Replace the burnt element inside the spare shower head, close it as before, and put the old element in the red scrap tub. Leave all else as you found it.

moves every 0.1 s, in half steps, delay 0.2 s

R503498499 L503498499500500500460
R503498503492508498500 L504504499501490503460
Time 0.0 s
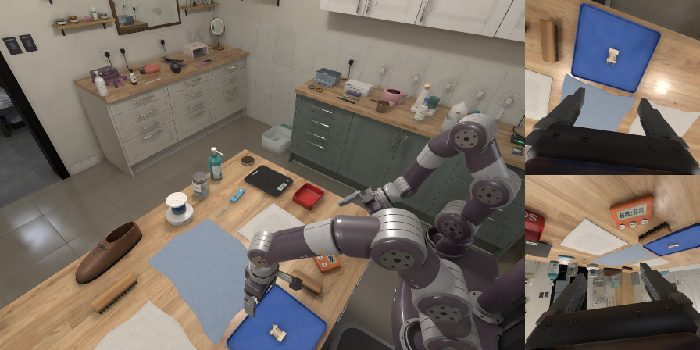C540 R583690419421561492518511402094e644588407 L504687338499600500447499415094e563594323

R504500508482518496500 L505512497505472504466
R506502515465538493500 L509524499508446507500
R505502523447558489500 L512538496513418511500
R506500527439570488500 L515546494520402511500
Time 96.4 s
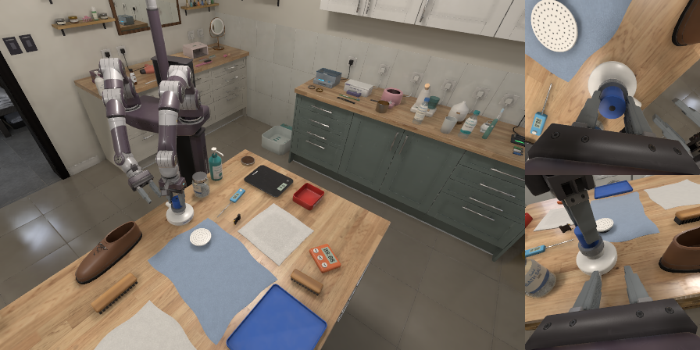C540 R389718462566553447437500422042e336635538 L414713452500600500402500518043e412611506

R510504514499500497500 L497506501
R503498505 L497502501
hold
L499500502
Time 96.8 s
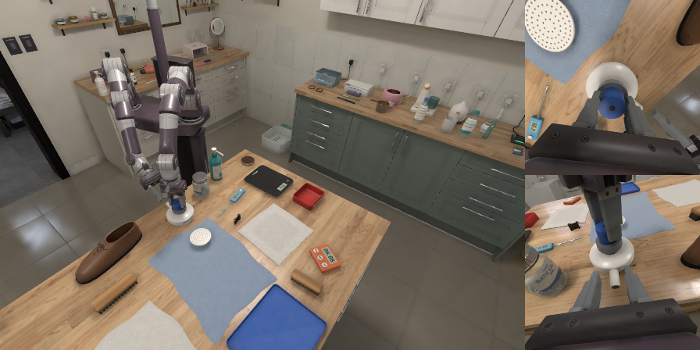C540 R396721469567550445437500422042e340639542 L414716452500600500402500518043e412613505

hold
L499500502500500500527
hold
hold
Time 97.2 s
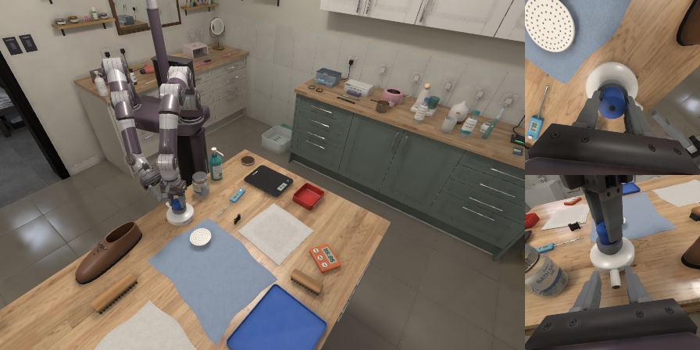C540 R397721469567550446437500422042e340639542 L414716452500600500402500518045e412613505

hold
R499498504 L499498504
R502504501 L499500504
R506512496 L499504504
R511526491 L499510504
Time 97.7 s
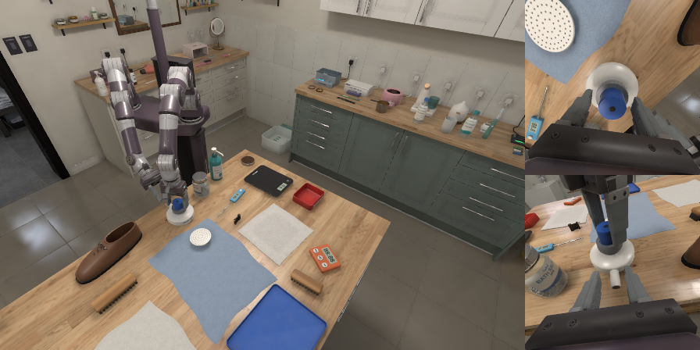C540 R397721469567550446437500422042e340639542 L414716452500600500402500518070e412613505

R516540490501502498500 L500514506
R513538492 L500516506
R505528497500500500500 L499514504
R500518500 L499508502
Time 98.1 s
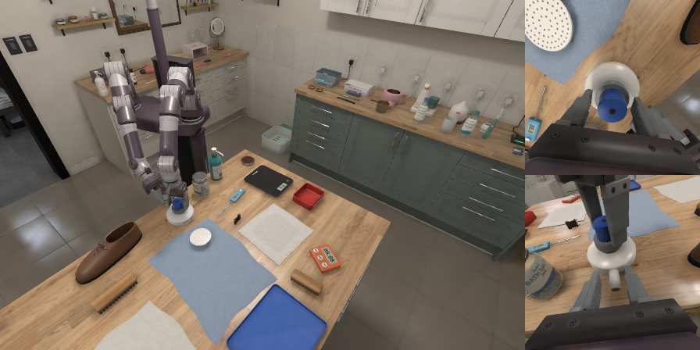C540 R399727467567550445437501423042e342645539 L414719452500600500402500518070e412615504

R497510501 L499504504
R499504504
R499500504
L499498502
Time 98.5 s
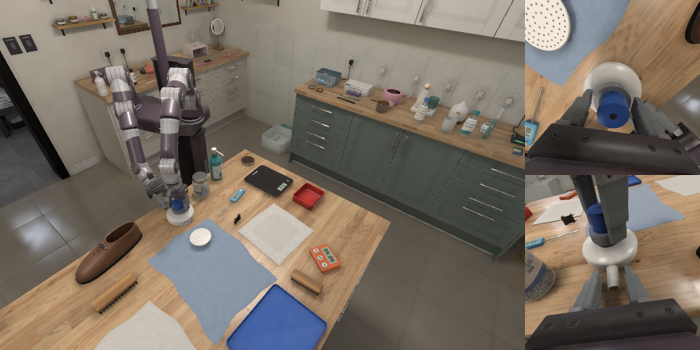C540 R400732466567550446437501423042e342649538 L414721452500600500402500518070e412616504

hold
R499498502500500500460 L497498501500500500460
R499498502500500500460 L497498501500500500460
R499498504500500500466 L499498504498500499460
L499498504498500499490
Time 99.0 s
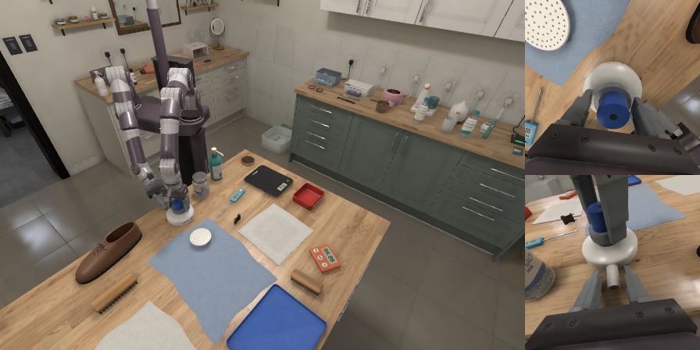C540 R400732466567550446437501423034e342650538 L414722452500600500402500518068e412617504

L499498502500506500490
L499498502500546500490
L499498502498588499500
R497498501 L499498502500608500500
